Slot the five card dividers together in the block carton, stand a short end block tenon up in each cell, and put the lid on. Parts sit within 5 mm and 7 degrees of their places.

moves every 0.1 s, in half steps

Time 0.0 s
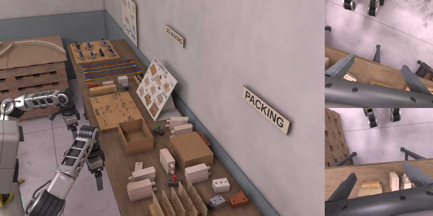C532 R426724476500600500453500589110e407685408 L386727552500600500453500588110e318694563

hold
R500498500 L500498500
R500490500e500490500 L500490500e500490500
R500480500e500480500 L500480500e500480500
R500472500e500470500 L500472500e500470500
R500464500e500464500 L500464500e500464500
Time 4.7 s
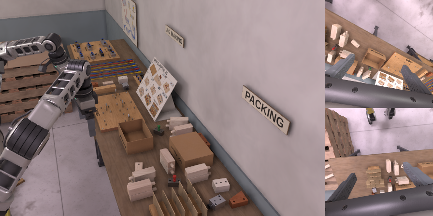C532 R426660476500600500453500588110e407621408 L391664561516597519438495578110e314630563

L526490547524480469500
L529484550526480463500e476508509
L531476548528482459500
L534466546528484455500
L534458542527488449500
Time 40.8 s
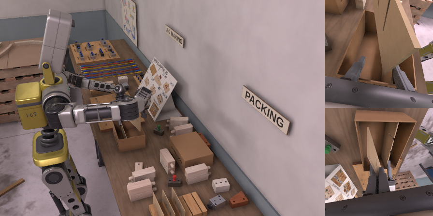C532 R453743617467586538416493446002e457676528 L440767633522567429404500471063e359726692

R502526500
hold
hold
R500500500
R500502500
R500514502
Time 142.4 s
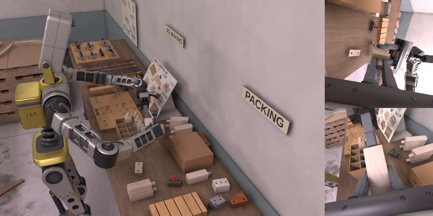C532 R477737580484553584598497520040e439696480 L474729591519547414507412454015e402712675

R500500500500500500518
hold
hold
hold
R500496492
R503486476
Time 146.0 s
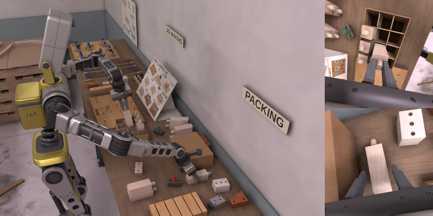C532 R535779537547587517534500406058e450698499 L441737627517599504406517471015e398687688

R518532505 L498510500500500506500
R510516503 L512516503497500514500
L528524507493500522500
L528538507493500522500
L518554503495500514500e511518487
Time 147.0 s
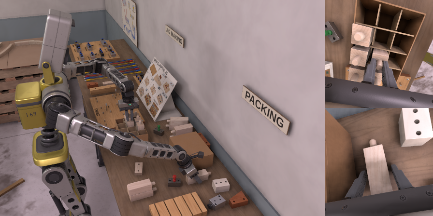C532 R537782538547587517534500406058e451702505 L446756628501600499405500470016e400695684

R500500498500500500460
R500500500500500500460
R500500500500500500490
R500492500500500500490 L500492500
R500474500500500500490 L500470500
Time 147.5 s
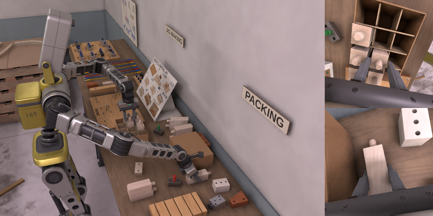C532 R537781537547587517534500406040e451702504 L446755628500600499405500470040e400695685

R502448500 L506444492492502498500
R500424500 L519426477476504495500
R492408506500494502500 L536428456456504492500
R479402515502486502500 L553440437441506487500
R456414534506468504500 L564450427431508482500
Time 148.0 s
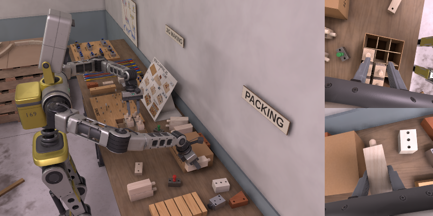C532 R534759540545587521541501409040e450691496 L455738617508593464403498475040e399693686

R427440556512446505500 L568452428427506478500
R406460571516432503500 L566452429427506478500
R398468575518426501500 L560452435431506478500
R396468577522426497500 L549458447443504483500
R396468577526428493500 L536470462459502488500
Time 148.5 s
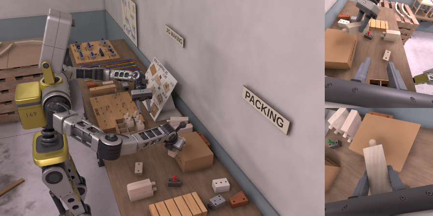C532 R508748558520581555587512451040e443689484 L471726601518554418402502480040e399708681

R396468575531430488500 L521482477476500493500
R396466573533432484500 L509494490490500495500
R400466571535436484500
R408468563535444484500e494520498
R425474552531456486500
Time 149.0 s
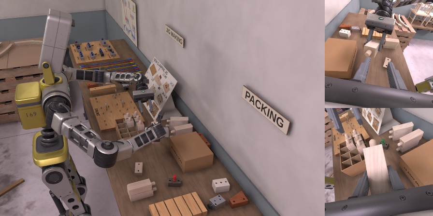C532 R482739576491559580600503509040e439695480 L473724599519547414402503480040e399711679

R448480535523470489500
R469488520514482493500
R487496509
hold
R500500500
hold
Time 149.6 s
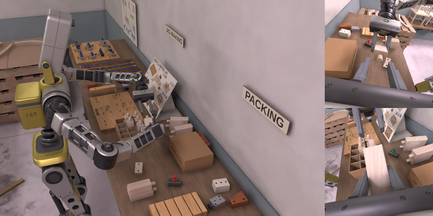C532 R476737580484553584598497520040e439697480 L473724599519548414402503480040e399711679

L500504494
L501510482
L503516472
L504518468
L503516472
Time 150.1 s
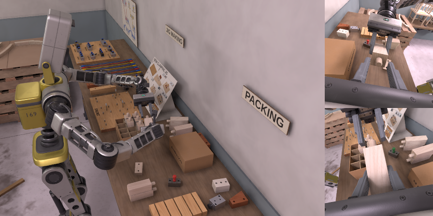C532 R476737580485553584598497520040e438697480 L473728593519548414402503480040e401712676

L503512480
L503508488500500500460
hold
hold
hold
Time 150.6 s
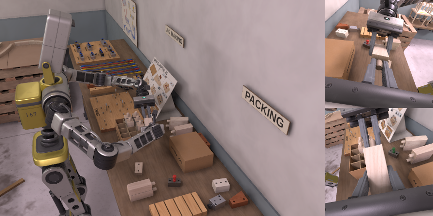C532 R476737580484553584598497520040e438697480 L474729591519548414402503480015e402713674

R500500500500500500518
hold
hold
hold
R500494492
R503486476
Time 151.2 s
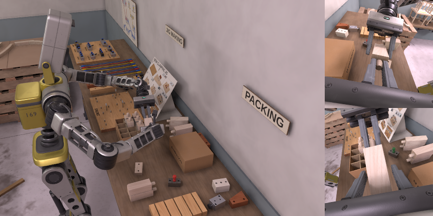C532 R476737580484553584598497520058e438697480 L474729591519548414402503480015e402713674

R508476454500498498500
R510466434498496494500
R504480420489484483500 L494498506504502496500
R494510416478466465500 L483496515515508489500
R488534417470452454500 L470492530525516481500
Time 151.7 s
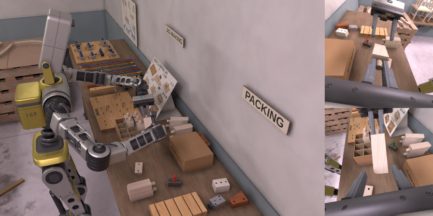C532 R477733562482562577593485533058e433693473 L472729592519551416402508482015e401712676

R486542417468444454500 L456490544537524474500
R486542417468438456500 L445488555548534469500
R486542417470436460500 L439484563552542467500
R486542419472432466500 L434484567554548469500
R486540417471430472500 L432482570554552473500
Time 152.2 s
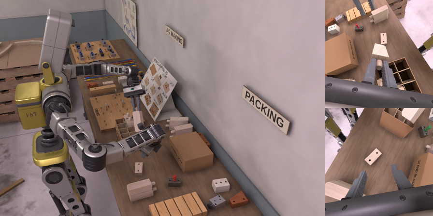C532 R474744540477587543549472582058e430691471 L458725607514578440409534524015e397699687

R486540417471428478500e500488498 L432482570553556477500
R486538417471428482500e496492496 L432482570553558483500
R488534419473430487500e498496498 L434480571553560487500
R490532425476434493500e496504498 L434478571550564493500
R491524441480446497500e502504502 L436488569546560498500
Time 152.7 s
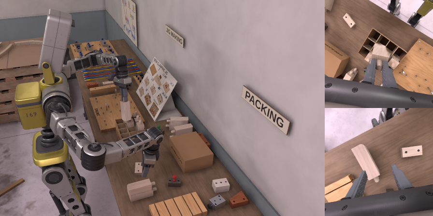C532 R471754518475597504484492598058e430689470 L440720626505598479444521580015e393686692

R492518460484462501500 L443506561540554502500
R497510476490478501500 L460524544530540504500
R501504490496490500500 L479534521516520505500
L494530506
L500516500500502500500
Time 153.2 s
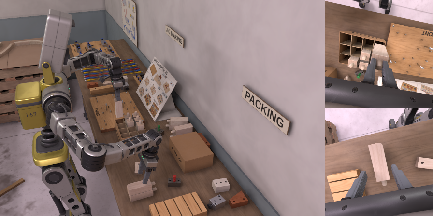C532 R470757511476597491465500594058e430690470 L431726636500600500470500595015e391685694

L500504500
hold
hold
R496516500 L500518500
R490532499 L502540502
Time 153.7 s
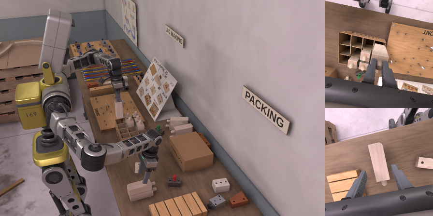C532 R469758511476597491465500594058e430690470 L431728636500600500471500596015e390686694

R486548497 L502562502
R486556497 L502574500
R486552497 L500580500e494532498
R488540497 L500580500e494530498
R492528498 L500566498e496526498
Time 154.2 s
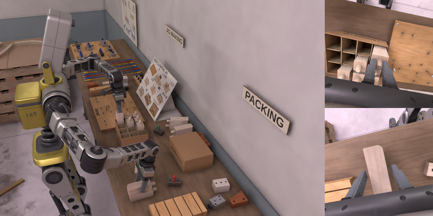C532 R466770511476597491465500594058e429693470 L431747636500600500471500596015e388695695

R496518498 L500550498
R498508498 L500534500
R500502500500500500460 L500526500500500500525
R500500500500500500460 L500514500
R500500500500500500460
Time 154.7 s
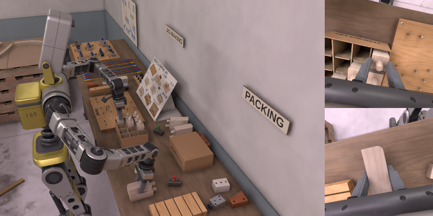C532 R465773511476597491466500594039e429694470 L431756636500600500471500596040e388699694

R500500500500500500490
R500496500500500500490 L498500500
R500480500500500500490 L498480500
R500456502502500500500 L502456498498498502500
R499430512504498498500 L513432485492488504500
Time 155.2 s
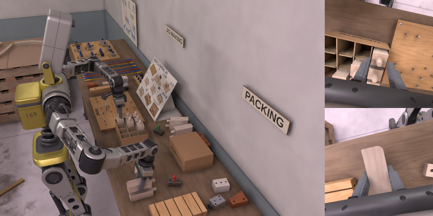C532 R465767511476597492465499594040e428693469 L431750636499600499469501595040e388697694

R496416530510492497500 L526416467484476507500
R490428570521478489500 L545416442469456516500
R484448607531468484500 L562422419458440528500
R481458627535462480500e512492507 L571426410456436536500
R481460631537460476500 L571426410458438540500
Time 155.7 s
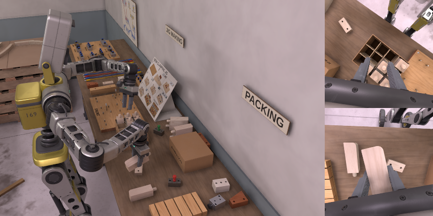C532 R462750535489599511442485580040e428689469 L446729617486592464427515567040e400693686

R479462631536460472500 L567428415462442542500
R481460631536460470500 L560434423466450542500
R481460633534462468500 L547450442474462535500
R481460631530462466500 L532466464483476523500
R481460625526466465500 L517482483491488512500
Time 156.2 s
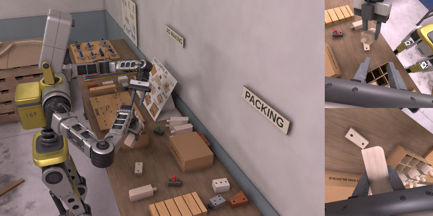C532 R456740570509592539413488549040e437691477 L459715601477574437406500534040e411692672

R484462613524470465500e543506554
R487472585517478473500
R491480556511484481500
R495490528507492490500
hold
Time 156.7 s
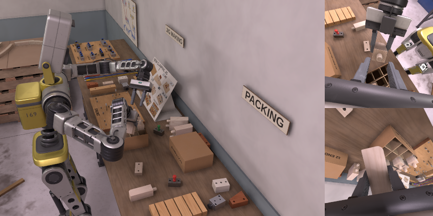C532 R454734587519584551406500534040e444693487 L459714601477574436406500534040e411692671

hold
hold
hold
L497510490
L491520481502500500500
L489526475
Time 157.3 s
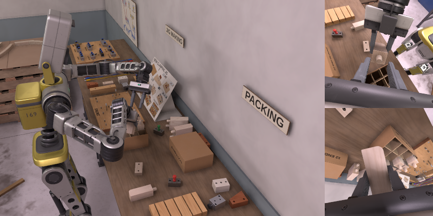C532 R454734587518584551406500534040e444693487 L458717598477574437406500534040e411693671

L489526475
L491522481
L495514488500500498460
hold
L500502498
